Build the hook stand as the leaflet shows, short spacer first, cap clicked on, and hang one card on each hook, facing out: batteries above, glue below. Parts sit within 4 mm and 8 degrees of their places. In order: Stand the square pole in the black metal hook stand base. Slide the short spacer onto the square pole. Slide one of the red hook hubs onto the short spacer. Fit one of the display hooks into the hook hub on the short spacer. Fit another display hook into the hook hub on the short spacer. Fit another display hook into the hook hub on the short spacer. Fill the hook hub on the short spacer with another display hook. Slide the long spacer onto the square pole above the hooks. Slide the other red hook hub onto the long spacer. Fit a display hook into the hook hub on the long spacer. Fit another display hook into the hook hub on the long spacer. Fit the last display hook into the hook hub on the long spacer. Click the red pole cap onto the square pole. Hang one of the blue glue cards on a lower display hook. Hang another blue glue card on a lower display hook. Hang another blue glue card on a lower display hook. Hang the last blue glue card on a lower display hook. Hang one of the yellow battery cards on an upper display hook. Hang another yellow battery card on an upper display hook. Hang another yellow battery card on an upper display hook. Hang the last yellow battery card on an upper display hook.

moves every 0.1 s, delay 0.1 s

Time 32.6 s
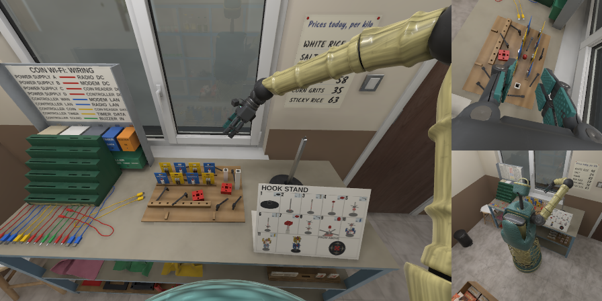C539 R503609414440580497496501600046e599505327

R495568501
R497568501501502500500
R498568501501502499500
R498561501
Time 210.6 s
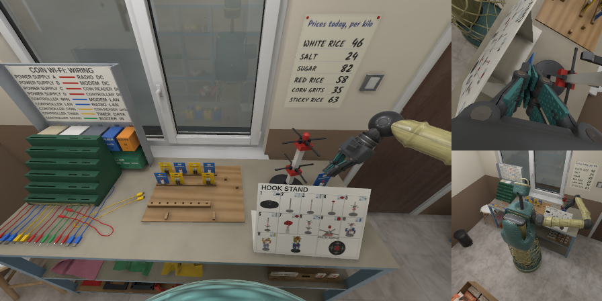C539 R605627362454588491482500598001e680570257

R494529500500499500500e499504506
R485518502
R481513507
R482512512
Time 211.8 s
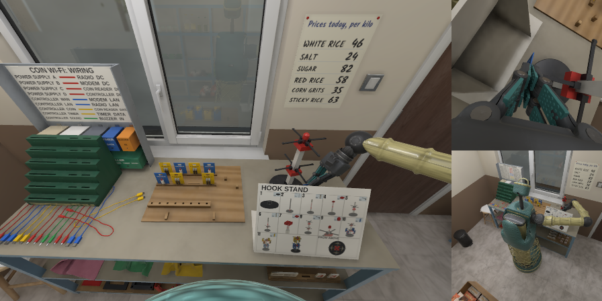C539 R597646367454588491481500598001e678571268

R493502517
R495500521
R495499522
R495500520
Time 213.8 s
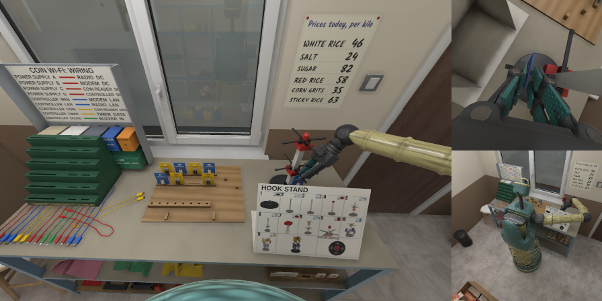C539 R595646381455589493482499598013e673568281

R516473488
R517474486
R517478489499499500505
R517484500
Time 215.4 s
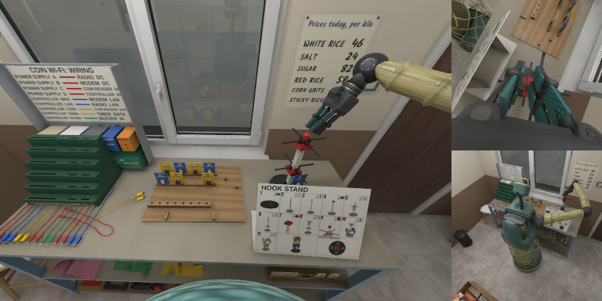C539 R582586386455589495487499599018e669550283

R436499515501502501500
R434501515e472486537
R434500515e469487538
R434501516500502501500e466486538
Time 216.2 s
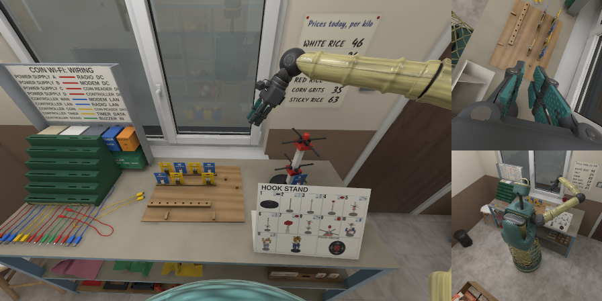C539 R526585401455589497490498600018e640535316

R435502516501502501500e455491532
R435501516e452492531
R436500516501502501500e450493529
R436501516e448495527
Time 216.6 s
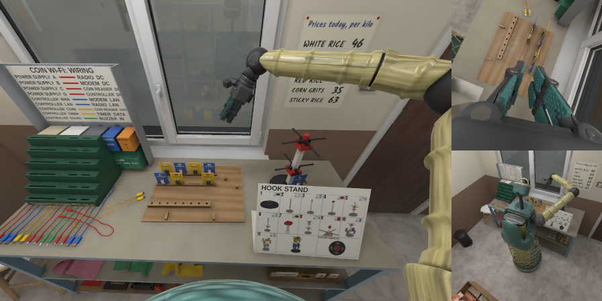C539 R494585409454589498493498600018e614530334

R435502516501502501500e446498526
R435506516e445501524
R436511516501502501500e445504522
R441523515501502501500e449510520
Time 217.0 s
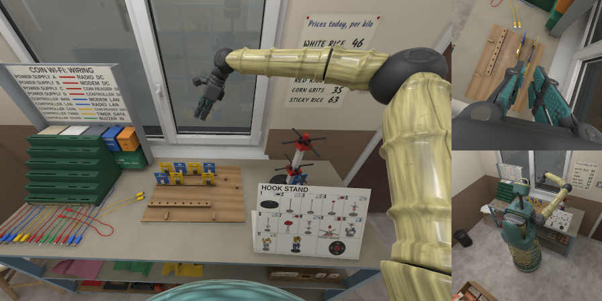C539 R470586415454589499494498600018e596529342

R448536514501502501500e453516519
R459549512501503501500e463523517
R470557509e473527515
R481563505501502501500e483528512
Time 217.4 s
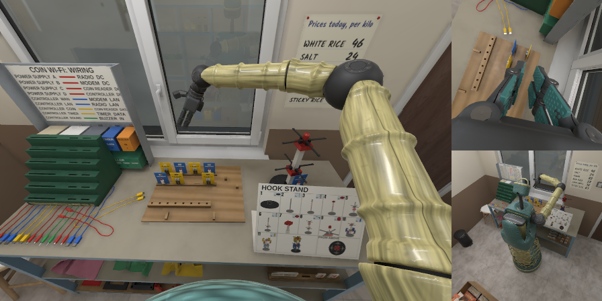C539 R449603420454589501497498600018e576535351

R488566504501502501500e489529510
R492567503501502501500e491533510
R494565503501502500500e492534509
R495560502
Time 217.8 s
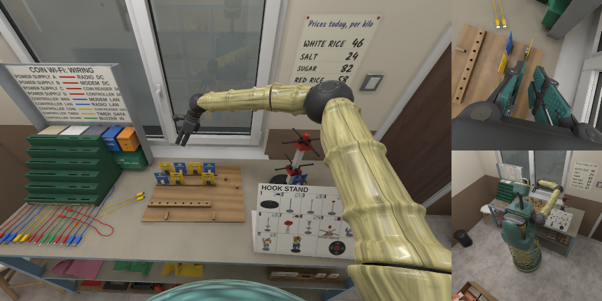C539 R443631422453588502499497600018e568548356

R494552501501501500500
R494543501
R495533501
R497522500e497515502
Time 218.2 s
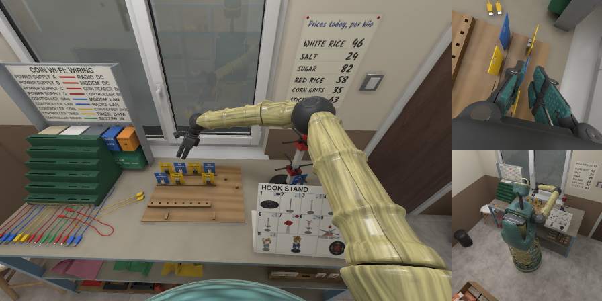C539 R440652422453588503500497600018e563560359

R498513500e499510501
R499507500
hold
hold
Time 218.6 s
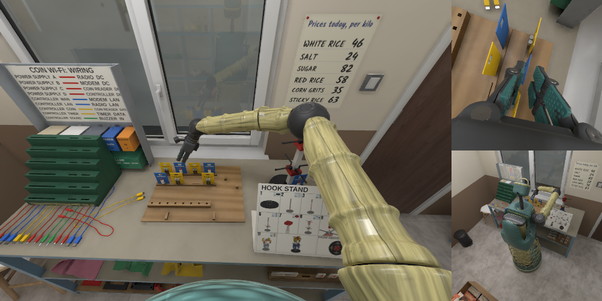C539 R439657422453588503500496600018e562565359

hold
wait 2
Re503504500
Re507515501
Re511524501
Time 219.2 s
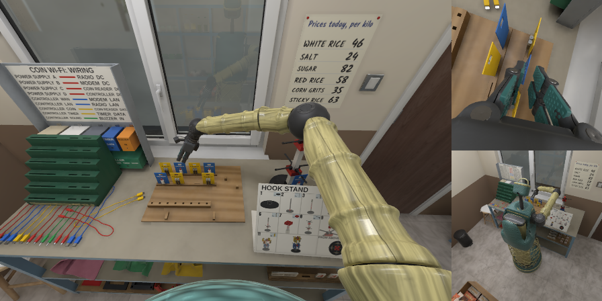C539 R440657422453588504500496600018e562566360

Re511529501
R500499500e511529500
Re509528500
Re507520499
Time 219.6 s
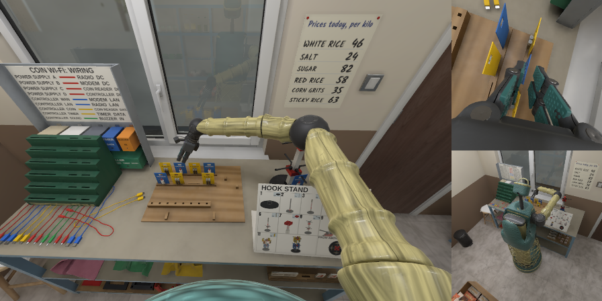C539 R439658422454589503500496600018e566578360

Re504511499
hold
hold
hold
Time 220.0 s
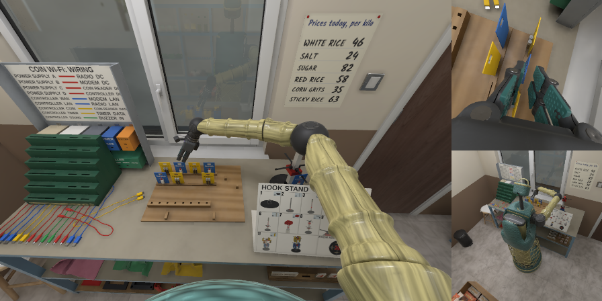C539 R440657422454588503501496600018e568581360

R499507501
R497513500500500499500
R496517500e494510500
R496517500e494510500
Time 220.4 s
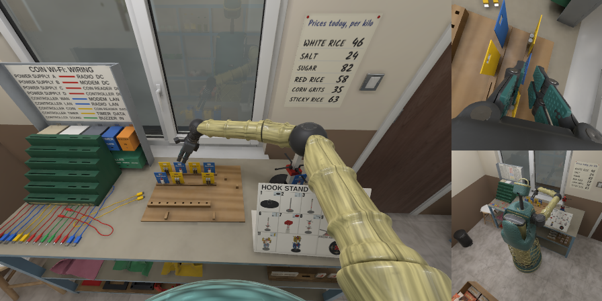C539 R439660422454589503500496600018e566584360

R497513500e496509500
R498509500
R499505500
hold
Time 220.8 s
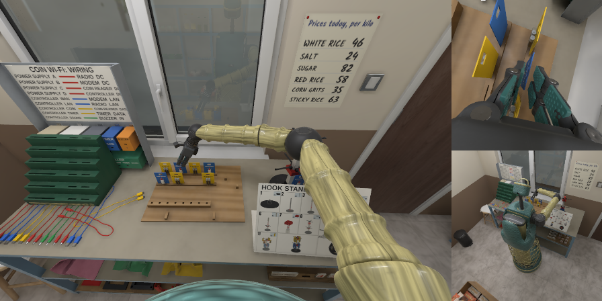C539 R438666422454589503500497600018e564587360

hold
R500500500500500500482
R500500500
hold
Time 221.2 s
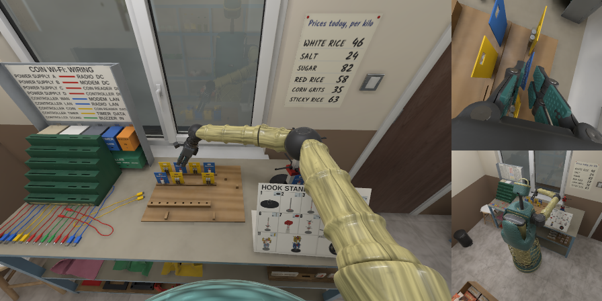C539 R438666423454589503500496600017e564587360

hold
hold
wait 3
R500491499
R500482499
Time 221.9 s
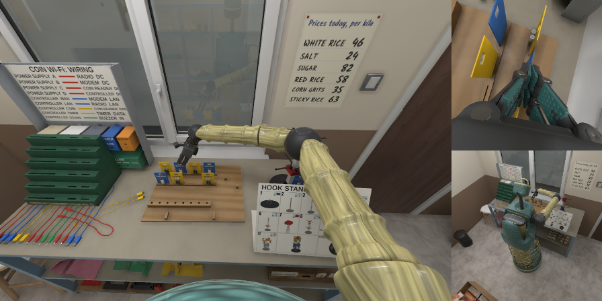C539 R438666423454589503501496600001e564587360

R500474499500501500500
R500468499500503500500e505481500
R503457500500510500500e509470499
R505447500499517500500e511456497
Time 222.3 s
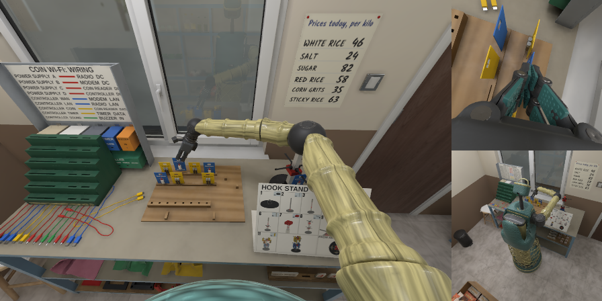C539 R438656422454589505503496600001e566580360

R507439500499522500500e510448495
R508436500499525500500e508443492
R514437502499528500500e510441488
R523440502498530500500e511442485
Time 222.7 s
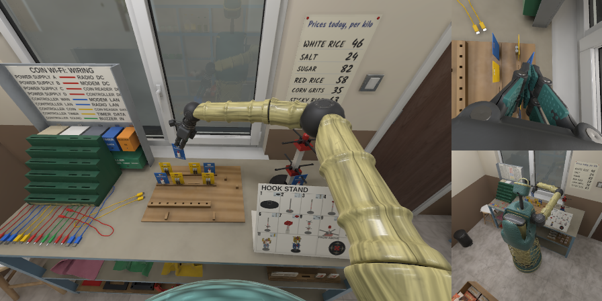C539 R441627423459589521539496592001e572552356

R536449502498532500500e518446482
R548461504499532500500e522453481
R557477505499531500500e529463480
R563490505499529500500e531473481
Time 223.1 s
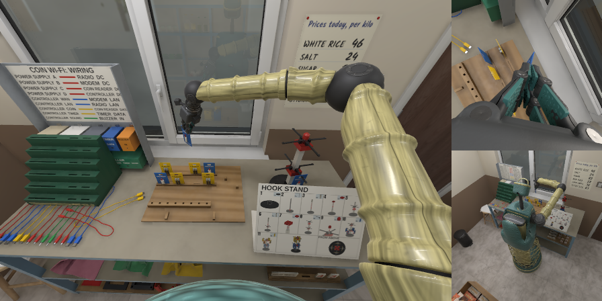C539 R456608424470588536574498568001e579535350

R566497505499528500500e532479482
R567500505499527500500e531483483
R566501505499526499500e529487484
R567502505499526499500e528490484
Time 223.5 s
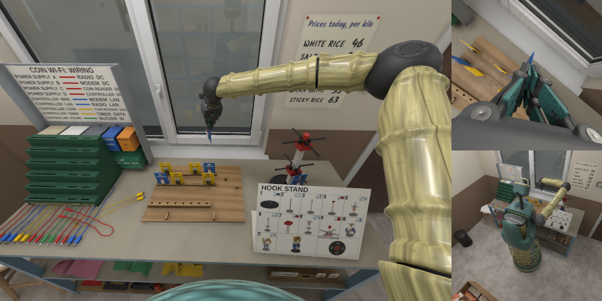C539 R484605426486588545595499531001e593525342

R566502505499526499500e526491484
R567502505499526500500e524493485
R566501505499527500500e523494485
R566501505499527499500e522497486
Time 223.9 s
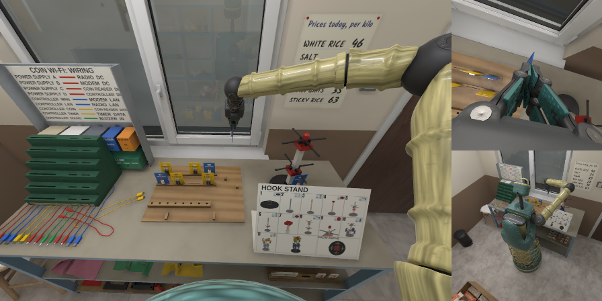C539 R514605428504588547600500492001e606521334

R567502505499526499500e521498487
R568503505499526499500e520499488
R567503504500527499500e518500489
R565507504500528500500e515503492
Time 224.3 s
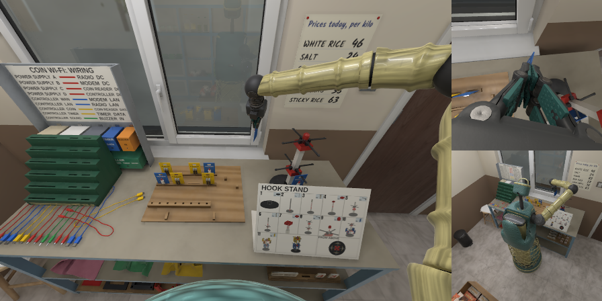C539 R547606430524589540586500449001e618520327

R559521504499530500500e508509500
R551536504499532499500e501516509
R536551503499531499500e493522517
R522559501499529499500e487527522
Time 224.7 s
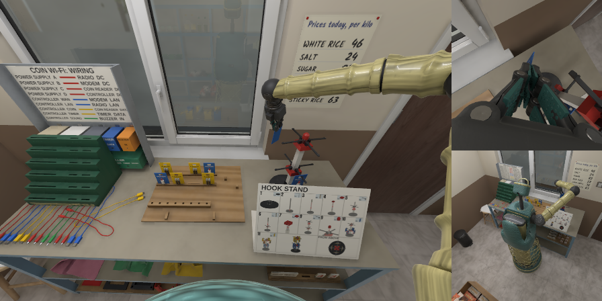C539 R571616431539589526555500416001e619526329

R512558499500524499500e485528523
R507551498500519500500e488525519
R506539493500513500500e495519511
R504529488500508500500e501512504
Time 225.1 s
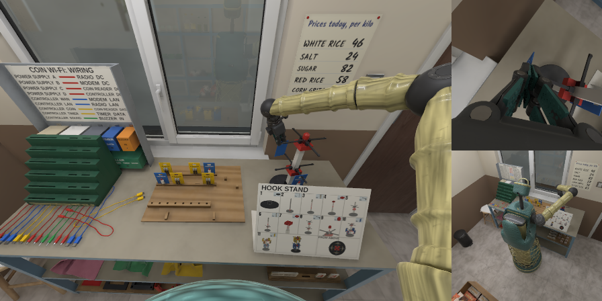C539 R576637430545588512526500403001e615535336

R503519488e504506500
R501509491e505504499
R500504495e503502499
hold
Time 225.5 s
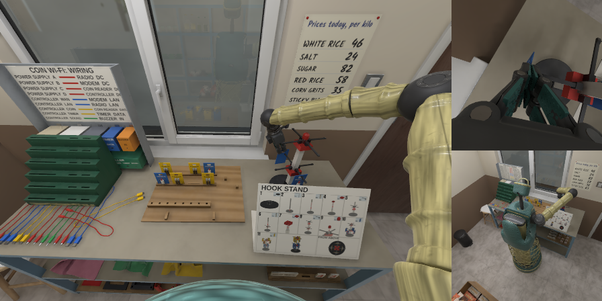C539 R577647426546588509519500402001e616539337

hold
hold
R501497497500501501500
R503496492499502502500
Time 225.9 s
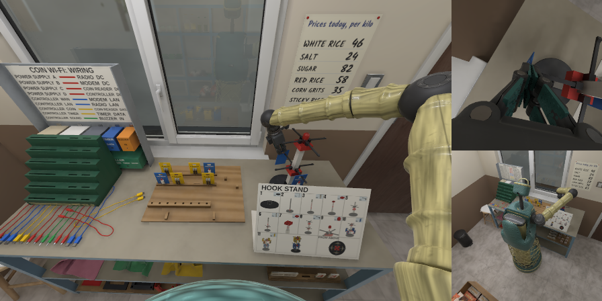C539 R578647426546589509519500402001e616539337

R504496485
R504498480
R504499478e515496489
R503500479
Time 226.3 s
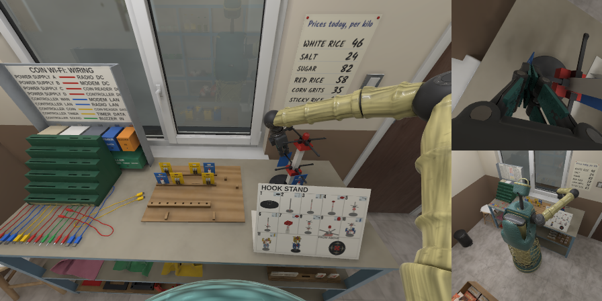C539 R579646419544589508518500402001e620536334

R503502484
R501504490
R500503495
hold
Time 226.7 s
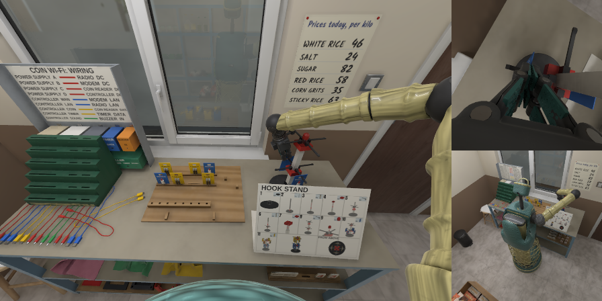C539 R580647413544589507518499402001e624536330

hold
hold
R499499500500500500510
R499499500500500500507
hold
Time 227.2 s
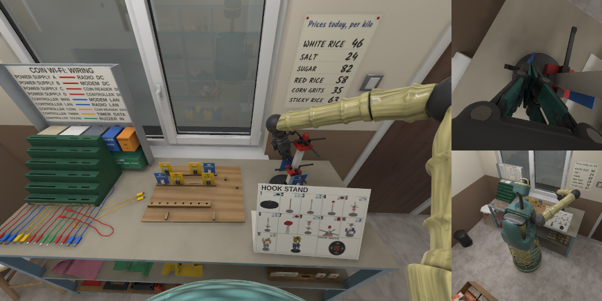C539 R580647413544589507518499402012e624536330

R500500500
hold
hold
hold
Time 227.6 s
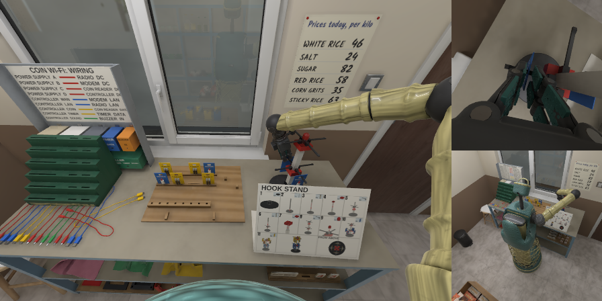C539 R581647413544589507518499402013e624536330

R496492499
R491483500e498494498
R486476506
R481473512500500500505
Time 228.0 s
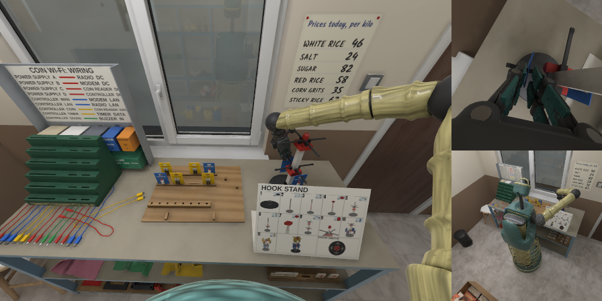C539 R579644413544589507518499402013e624534330

R468475517e475491512
R455481517500502500500e466495519
R444494511500503500500e459500523
R438505504501503499500e455503524
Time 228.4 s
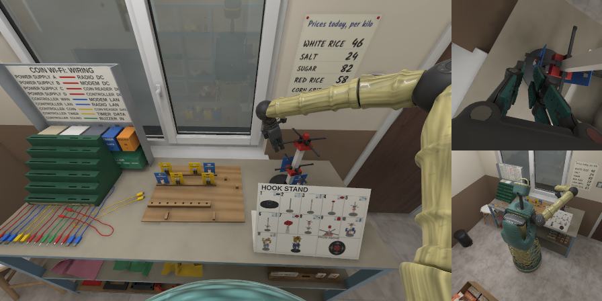C539 R566633419544590507516499401018e613531335

R436510500501503499500e453506523
R436510500501503500500e452507521
R436510500501504500500e451509520
R436510500501504500500e450512519
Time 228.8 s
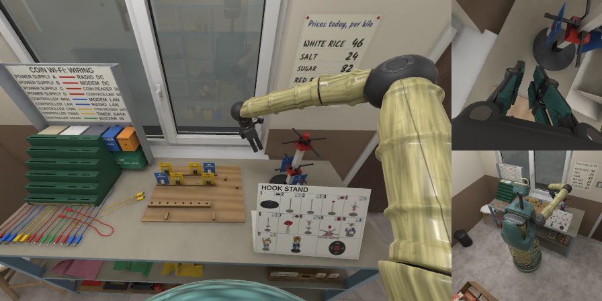C539 R535637421545589505511501401018e587534347

R436510501501503500500e449512516
R436511500501503500500e447514514
R437510500501503500500e447514511
R437510500501503500500e447517509
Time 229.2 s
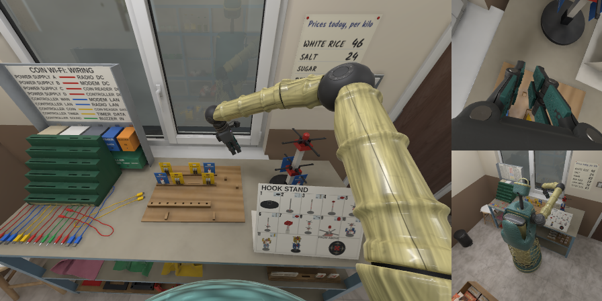C539 R510641421546589504506502400018e570538353

R438509501501503500500e446519507
R440511500501504500500e446521505
R446512500502503500500e452520502
R456515500501502500500e459522501
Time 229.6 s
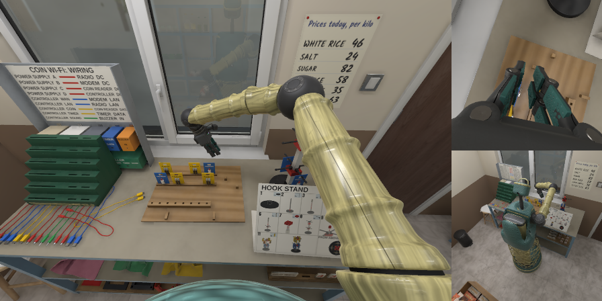C539 R482645422547588502500502400018e546547356

R473521500501501500500e473521501
R490524501e487517502
R500520501
R502512500
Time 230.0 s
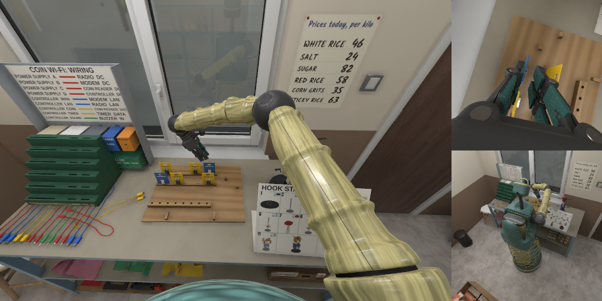C539 R469654422547588502498503400018e533556357

R501506499
R500502500
hold
hold
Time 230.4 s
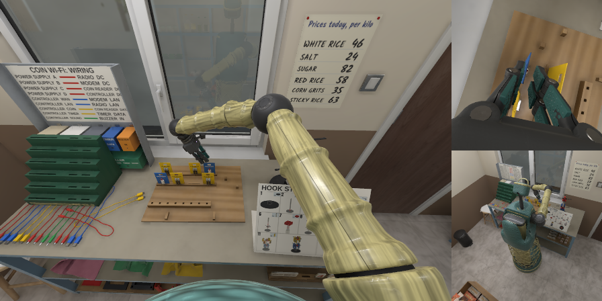C539 R470658422547588503498504400018e532558357

hold
hold
R503505501500500499500
R506511502501500498500
R505515501
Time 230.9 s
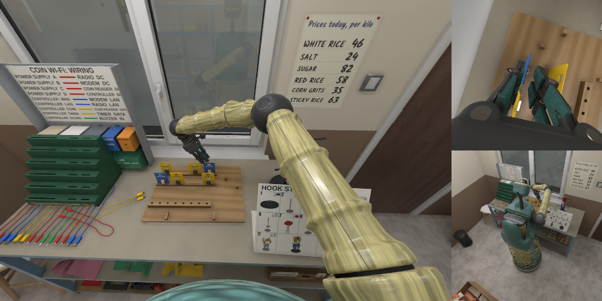C539 R470658422547588503498504400018e532558357

R504515501e501510502
R503512500e501509502
R503508500e502505501
R501504499
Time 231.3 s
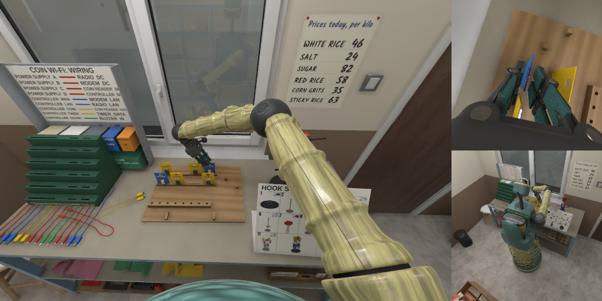C539 R472665423548587503498505400018e532562357

hold
hold
R500499500500500500482
hold
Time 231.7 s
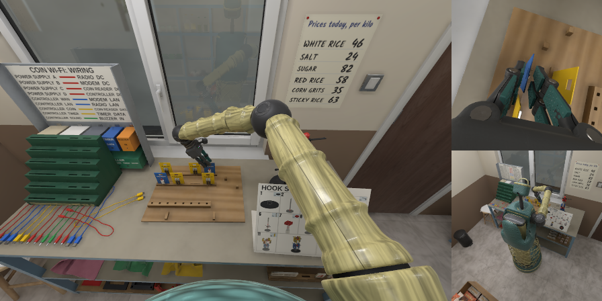C539 R473666423548587504498505400018e532562358

hold
R500500500
hold
hold
R499491500500500500500
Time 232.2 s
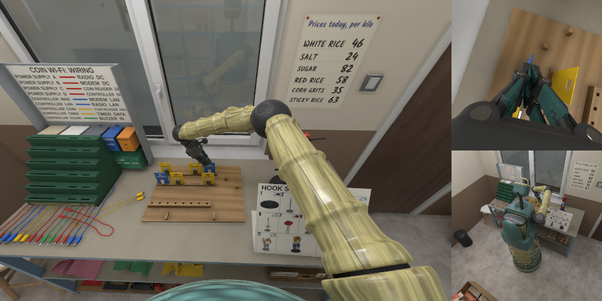C539 R473666423548587503499505400001e532562358

R499482499
R500472499e505485499
R501466499500499500500e508479497
R502455500500495500500e509469495
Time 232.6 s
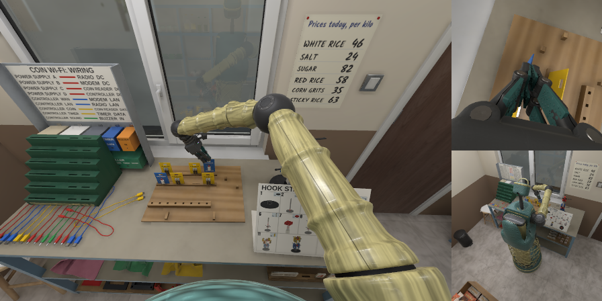C539 R472657422548587504499505400001e534558357

R503444500500492500500e512462493
R504436499499490500500e516460491
R505433500499489500500e517459489
R506433501500489500500e516460488
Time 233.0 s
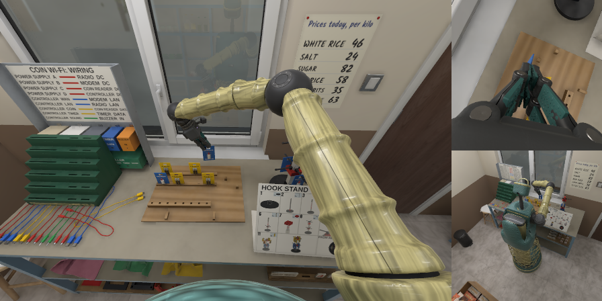C539 R474632422547588510512505401001e539542354

R505433500500489499500e515462486
R507433500499488499500e517464485
R511434500499488500500e520464484
R519437500500487500500e528465483
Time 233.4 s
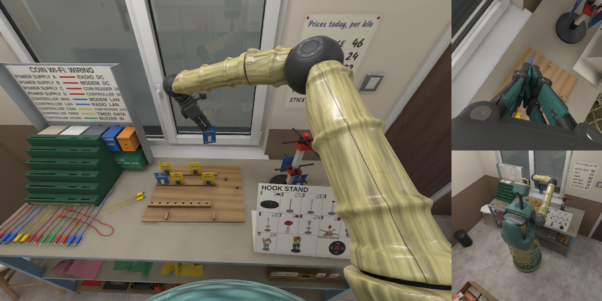C539 R477602422545588518530504405001e547524348

R527440499500486500500e535468482
R538446499499486500500e545472481
R547453498499485500500e553476480
R555465498500485500500e559482480
